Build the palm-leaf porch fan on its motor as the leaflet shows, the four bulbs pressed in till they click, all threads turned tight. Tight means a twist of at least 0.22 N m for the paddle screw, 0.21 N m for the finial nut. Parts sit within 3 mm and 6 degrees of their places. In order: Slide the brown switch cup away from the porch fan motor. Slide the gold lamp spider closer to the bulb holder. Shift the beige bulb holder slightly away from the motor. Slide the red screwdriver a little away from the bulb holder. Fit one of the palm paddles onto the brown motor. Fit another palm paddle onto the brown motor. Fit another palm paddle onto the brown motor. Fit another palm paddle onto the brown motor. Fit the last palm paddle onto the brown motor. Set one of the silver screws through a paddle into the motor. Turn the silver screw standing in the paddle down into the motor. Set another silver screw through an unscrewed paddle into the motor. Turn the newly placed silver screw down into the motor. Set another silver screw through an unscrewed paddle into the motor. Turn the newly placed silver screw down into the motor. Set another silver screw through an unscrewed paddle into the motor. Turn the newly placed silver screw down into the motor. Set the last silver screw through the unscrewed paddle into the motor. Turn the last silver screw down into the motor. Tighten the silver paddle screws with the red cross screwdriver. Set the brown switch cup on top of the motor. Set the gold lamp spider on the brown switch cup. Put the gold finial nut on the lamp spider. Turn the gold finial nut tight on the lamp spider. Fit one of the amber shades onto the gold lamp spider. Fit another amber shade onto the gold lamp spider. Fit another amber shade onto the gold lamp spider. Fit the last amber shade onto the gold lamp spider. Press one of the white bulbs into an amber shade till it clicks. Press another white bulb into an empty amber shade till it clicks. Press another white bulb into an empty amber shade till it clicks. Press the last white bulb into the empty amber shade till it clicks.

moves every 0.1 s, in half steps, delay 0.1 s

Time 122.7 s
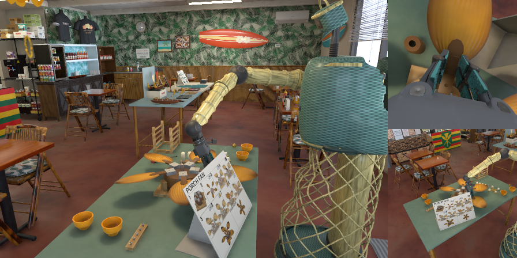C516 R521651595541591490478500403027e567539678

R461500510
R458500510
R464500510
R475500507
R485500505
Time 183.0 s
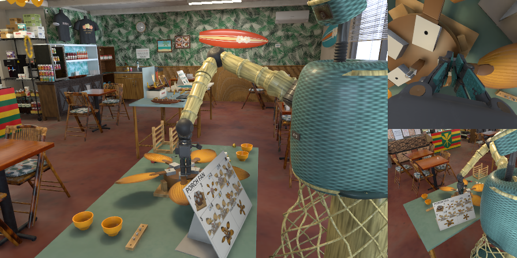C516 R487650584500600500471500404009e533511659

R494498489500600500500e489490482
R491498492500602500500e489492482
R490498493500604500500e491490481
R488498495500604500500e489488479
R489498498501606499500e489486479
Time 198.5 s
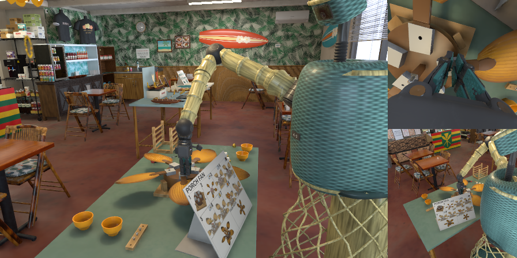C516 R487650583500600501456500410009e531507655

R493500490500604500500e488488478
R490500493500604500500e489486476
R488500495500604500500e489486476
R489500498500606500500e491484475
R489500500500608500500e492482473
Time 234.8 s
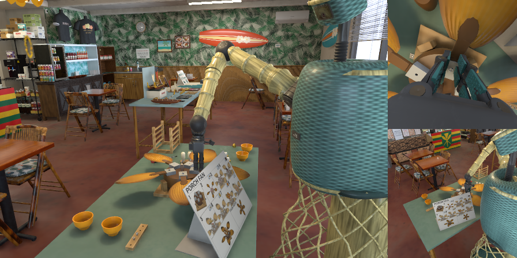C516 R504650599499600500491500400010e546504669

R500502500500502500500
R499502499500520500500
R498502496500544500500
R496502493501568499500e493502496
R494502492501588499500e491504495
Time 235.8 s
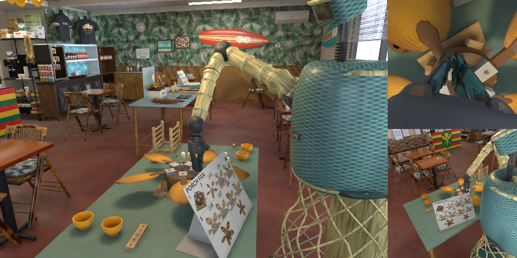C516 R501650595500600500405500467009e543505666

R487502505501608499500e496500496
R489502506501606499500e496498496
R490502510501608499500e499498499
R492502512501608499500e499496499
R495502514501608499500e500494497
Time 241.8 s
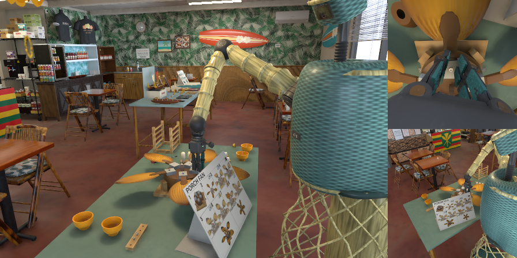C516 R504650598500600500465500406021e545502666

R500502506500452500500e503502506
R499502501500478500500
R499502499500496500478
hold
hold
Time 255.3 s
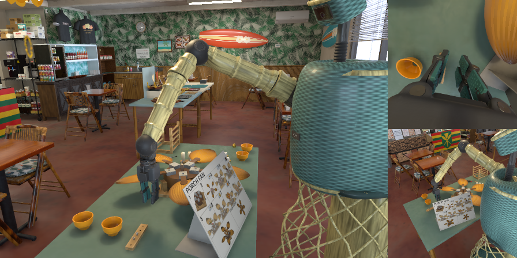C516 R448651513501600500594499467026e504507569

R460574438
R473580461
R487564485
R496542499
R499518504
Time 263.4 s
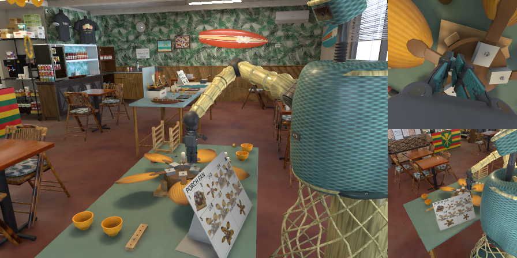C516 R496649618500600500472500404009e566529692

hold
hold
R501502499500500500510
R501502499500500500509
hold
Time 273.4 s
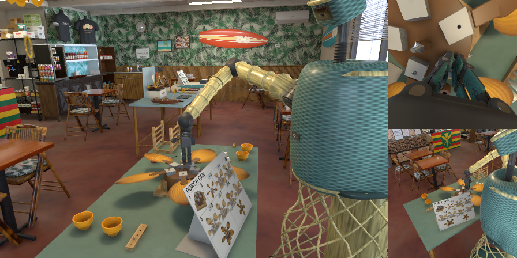C516 R488650620500600500522500598009e563529690

R510500510501604499500e513508509
R512500508499602499500e517508511
R514500505499602499500e519506512
R516500504499602499500e517510511
R516500501499602499500e513512509
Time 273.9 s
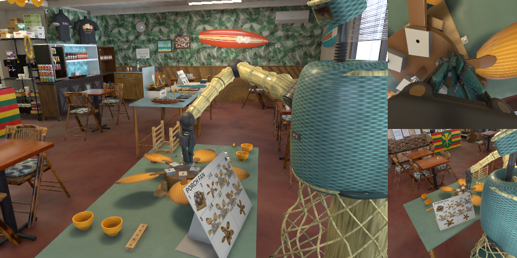C516 R490650623500600500593500537009e567531692

R515500498499602499500e512512508
R514500497499596499500e510510507
R513500495499578499500e507508504
R508500494499556499500e507502504
R504500496499528499500
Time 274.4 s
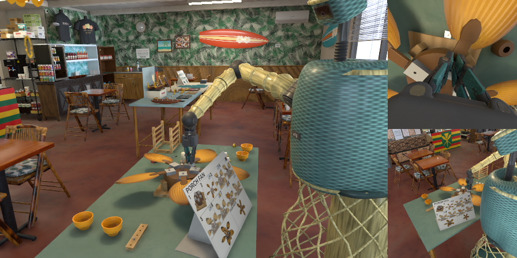C516 R493650623500600500590500457009e569532694

hold
R501500499500502500500
hold
hold
R501500499500500500513
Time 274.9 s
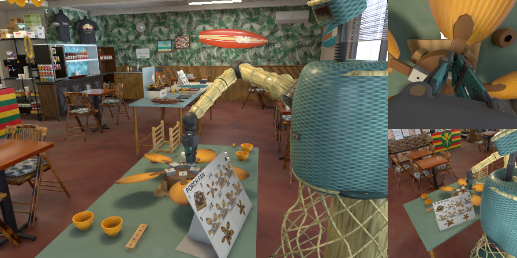C516 R494650623500600500586500449009e569532694

hold
hold
hold
R499502499500492500500
R497502500500472500500
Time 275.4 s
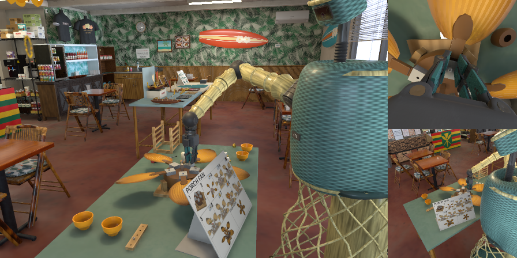C516 R494650623500600500586500450021e569532694

R493502502500448500500
R487502499500422500500e490500496
R487502499500406500500
R489502498500402500500
R487502496500400500500e483494489
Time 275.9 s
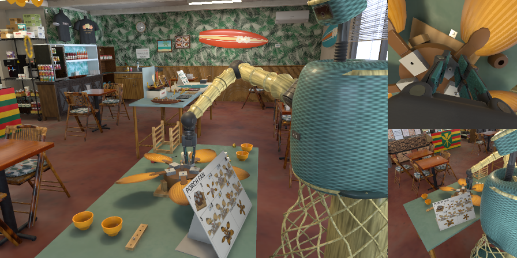C516 R492650623500600500599500511022e567530692

R487502493500398500500
R491502492500396500500
R493502490500394500500e484496491
R494502489500396500500e487500493
R497502486500396500500e487494491
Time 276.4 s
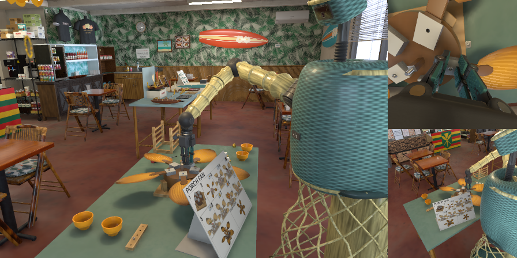C516 R489650621500600500547500588022e563529690

R498502485500396500500e485494489
R501502484500396500500e490496493
R505502486500394500500e490496493
R507502487500394500500e493498496
R508502488500394500500e496500499
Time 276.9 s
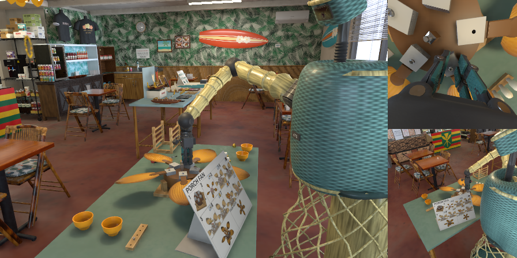C516 R489650617500600500452500588022e561528688

R511502491500396500500
R512502492500396500500e503498500
R513502495500396500500e506504503
R513502498500396500500e509504505
R514502500500394500500e510502507
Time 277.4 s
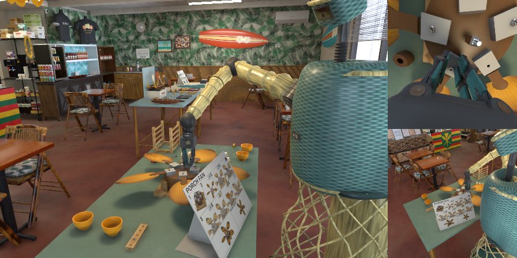C516 R492650616500600500400500509022e562528689

R514502502500396500500e512506508
R512502505500398500500e513506509
R509502508500400500500e513506509
R509502508500402500500e513506509
R506502508500414500500
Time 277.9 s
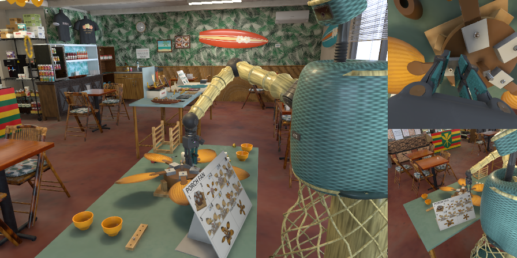C516 R495650617500600500437500423022e565529691

R503502508499434501500
R502502504500458500500
R500502503500482500478
hold
R499502499
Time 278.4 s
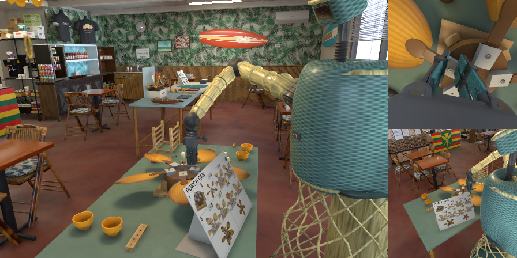C516 R496650618500600500475500403013e567529692

hold
R499500499500502500500
R500500497500518500500
R497500494500540500500e496506499
R496500493500566500500
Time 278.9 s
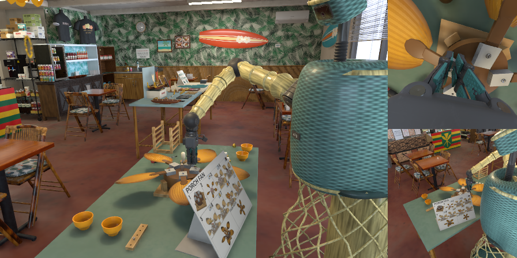C516 R496650618500600500466500406009e566529692

R493500490500588500500
R491500492500598500500e485494489
R490500493500602500500e490502493
R490500496500604500500e490500493
R489500500500604500500e488496492
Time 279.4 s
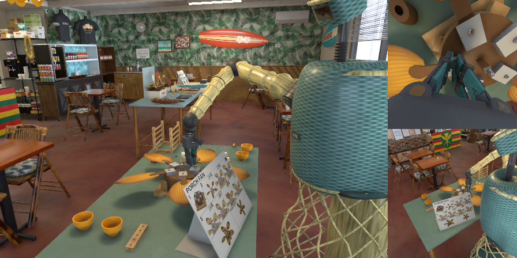C516 R493650616500600500407500463009e563528689

R487500502501606499500e488500495
R490502505501608499500e493500496
R490500507501608499500e494500497
R493500510501606499500e499500499
R495500512501608499500
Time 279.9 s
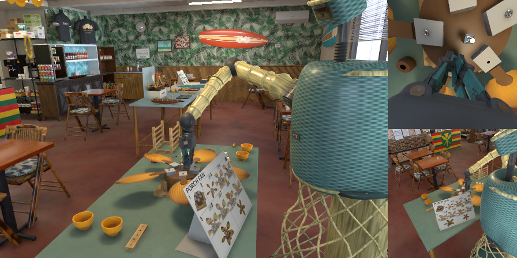C516 R489650616500600500418500557009e561528688

R496500513501608499500e501502501
R499500513501606499500e506506505
R503500514501606499500e507508507
R505500513501608499500e510502507
R508500512500608497500e512504508
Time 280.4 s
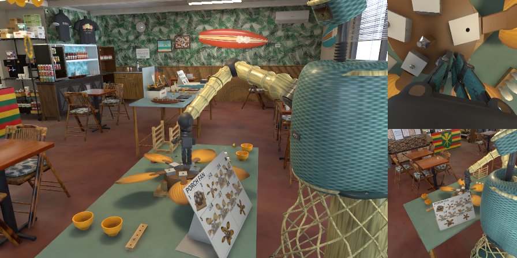C516 R488650619500600500503500600009e562529689

R510500512499608499500e514504508
R513500509499606499500e514506508
R514500508500602497500e513512509
R514500505500602497500e515510511
R517500502499602499500e516508509
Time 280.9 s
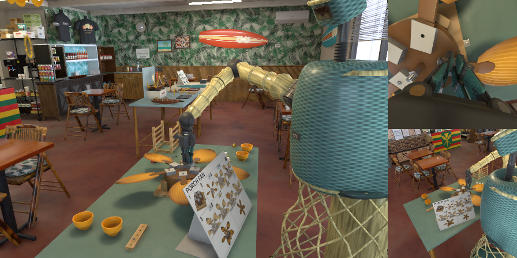C516 R490650623500600500585500553009e566530692

R517500499499602499500e516510509
R517500497499602499500e510510507
R515500495499598499500e509510505
R511500494499580499500e507506504
R508500494499560499500e504502501
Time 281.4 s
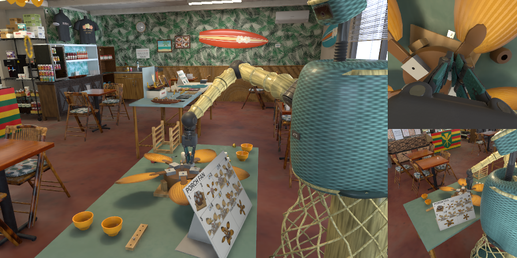C516 R493650623500600500593500464009e570532694

R504500496500532500500
hold
hold
R500500497500500500513
hold
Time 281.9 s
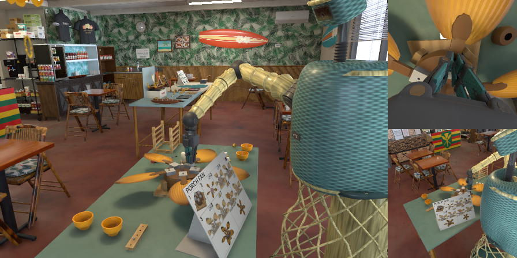C516 R494650623500600500584500447009e570532694

hold
hold
hold
R499502499500486500500
R497502500500462500500e496504499
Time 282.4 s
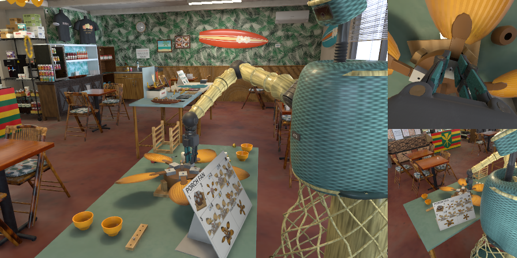C516 R494650622500600500585500448022e570532694

R493502502500436500500
R489502503500414500500
R487502499500402500500e490492493
R486502498500398500500e486500492
R487502499500398500500e487496493
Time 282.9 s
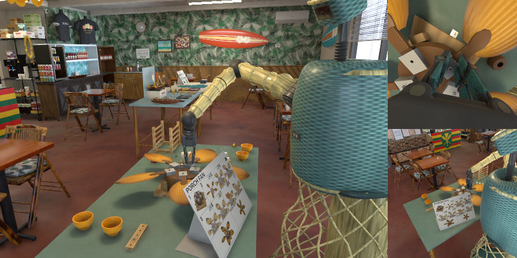C516 R491650623500600499599500516022e567531693

R490502496500400500500e483494489
R491502489501398501500e483494489
R494502486501396501500e481494488
R494502486500396500500e483494489
R497502486500394500500e485492489
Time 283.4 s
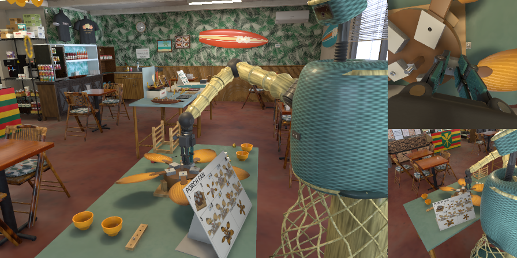C516 R489650621500600500543500591022e563529690

R500502486500392500500e487494491
R504502484500394500500e490496493
R505502486500394500500e491496495
R507502487500394500500e494500497
R510502490500394500500e499500499
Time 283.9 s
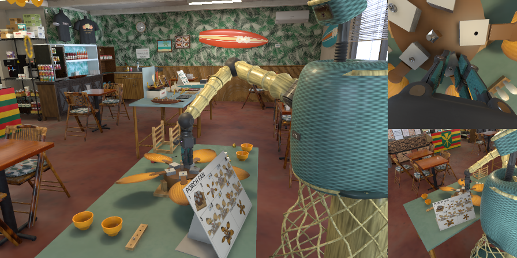C516 R489650617500600500446500584022e561528688

R514502491500394500500e501502501
R514502494500394500500e503504503
R514502497500396500500e506500503
R514502497500398500500e507504504
R513502501500398500500e510504507
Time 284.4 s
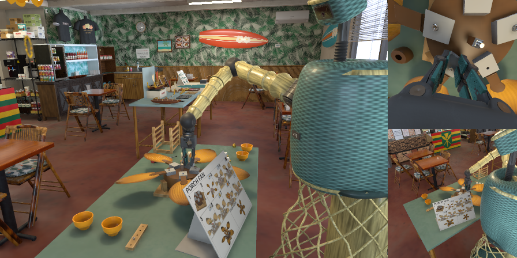C516 R492650616500600501400500501022e562528689

R513502504500398500500e512504508
R510502507500398500500e513504507
R509502508500398500500e514502508
R507502510500400500500e513508509
R505502510500416500500
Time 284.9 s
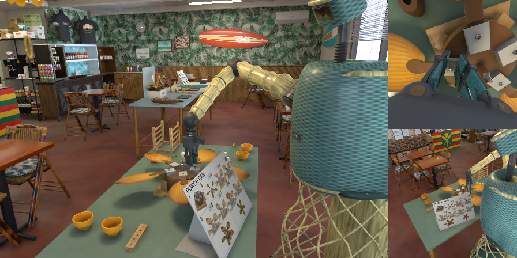C516 R495650617500600500442500419022e566529691

R503502508500436500500
R500502503499464501500
R500502500499488501478
R500502500500498500500
hold
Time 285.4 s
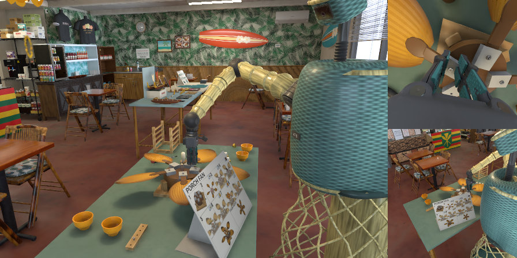C516 R496650618499600500478500403011e567529692

hold
R499500499500504500500
R498500496500522500500
R497500494500544500500e496498496
R494500492500570500500e491500495
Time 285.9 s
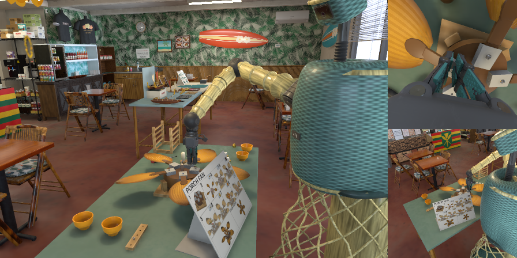C516 R496650618500600500467500406009e566529691

R493500490500592500500e487502493
R490500490500600500500e486496492
R488500495500600500500e488494492
R489500498500604500500e488498492
R489500500500604500500e490498493
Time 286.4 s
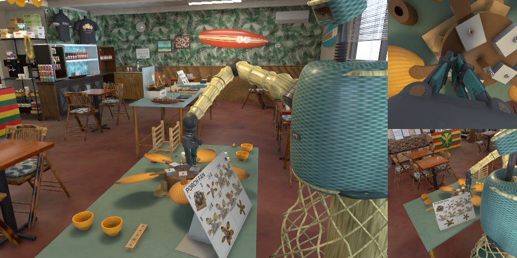C516 R493650615500600500407500463009e563528689

R489500503501606499500e491498495
R489500506501608499500e493500496
R490500507501606499500e496502499
R493500510501606499500e497502500
R495500512501608499500
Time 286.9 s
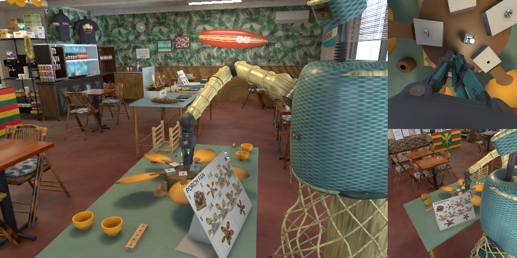C516 R489650616500600500418500557009e561528688

R498500514501608499500e503498500
R500500514501606499500e507504504
R503500514501608499500e507506507
R505500513500608497500e507506507
R508500512500608497500e512506508
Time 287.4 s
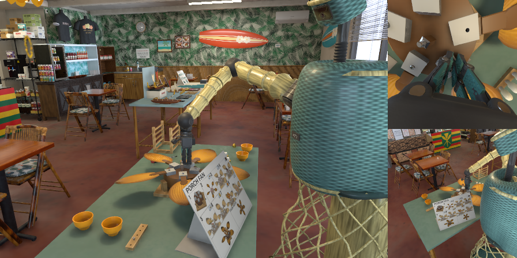C516 R488650619499600500504500600009e562529689

R512500511500606497500e516506509
R513500509500604497500e514504508
R514500508500604497500e516504509
R516500504499602499500e516506509
R517500502499602499500e513512509
